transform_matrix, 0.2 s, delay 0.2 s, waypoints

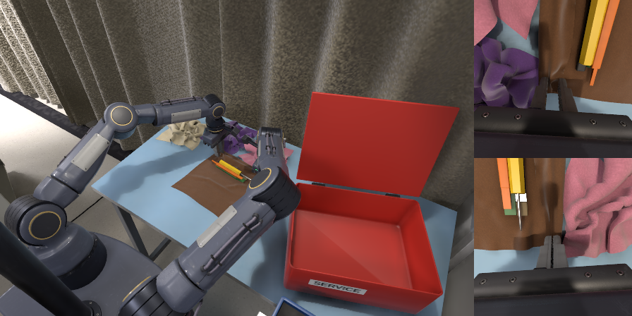R 653 -136 30, 17 13 -98, 98 0 17, 1. L 669 73 18, 3 -4 -100, -99 10 -4, 16. Base. Camera -18 -448 868, 59 37 -72, 54 -84 0
right matrix: -0.019 0.985 0.173 0.653 0.992 -0.003 0.128 -0.136 0.127 0.174 -0.976 0.030; gripper: 0.001
left matrix: -0.103 -0.994 0.032 0.669 -0.994 0.102 -0.041 0.073 0.037 -0.036 -0.999 0.018; gripper: 0.016
base: 0.000 0.000 0.000

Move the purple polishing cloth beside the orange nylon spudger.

right matrix: -0.021 0.985 0.169 0.653 0.992 -0.001 0.127 -0.136 0.125 0.170 -0.977 0.030; gripper: 0.000
left matrix: -0.103 -0.994 0.033 0.669 -0.994 0.102 -0.042 0.073 0.038 -0.038 -0.999 0.016; gripper: 0.019
